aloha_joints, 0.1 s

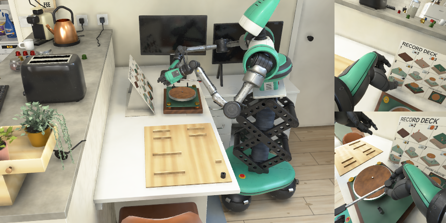R joints 75 34 -66 73 112 -62 -7, 561 -34 145, -46 46 -76, 71 70 -1, 9, tips 16 30 124, 16 63 125, 7 45 63, -10 43 56, -22 42 51. L joints 34 31 -14 121 13 -80 92, 607 208 243, 58 -49 -65, -65 -76 0, 32, tips 15 -15 125, 15 -79 125, 6 -44 74, -10 -40 66, -22 -39 60. Torso joints 206. Base. Camera 199 1944 1034, 19 -85 -49, -98 -21 -2
[0.600, 0.538, -0.246, 2.105, 0.221, -1.400, 1.614, 0.33, 0.015, -0.015, 0.125, 0.015, -0.079, 0.125, 0.006, -0.044, 0.074, -0.010, -0.040, 0.066, -0.022, -0.039, 0.060, 1.303, 0.602, -1.150, 1.277, 1.956, -1.089, -0.123, 0.09, 0.016, 0.030, 0.124, 0.016, 0.063, 0.125, 0.007, 0.045, 0.063, -0.010, 0.043, 0.056, -0.022, 0.042, 0.051, 0.206, 0.000, 0.000, 0.000]

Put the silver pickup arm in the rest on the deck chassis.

[0.599, 0.539, -0.245, 2.105, 0.222, -1.399, 1.614, 0.33, 0.015, -0.014, 0.125, 0.015, -0.079, 0.125, 0.006, -0.044, 0.074, -0.010, -0.040, 0.066, -0.021, -0.039, 0.060, 1.342, 0.463, -1.124, 0.960, 2.020, -1.288, -0.390, 0.00, 0.018, 0.048, 0.118, 0.018, 0.047, 0.119, 0.007, 0.045, 0.063, -0.010, 0.043, 0.056, -0.022, 0.041, 0.052, 0.206, 0.000, 0.000, 0.000]
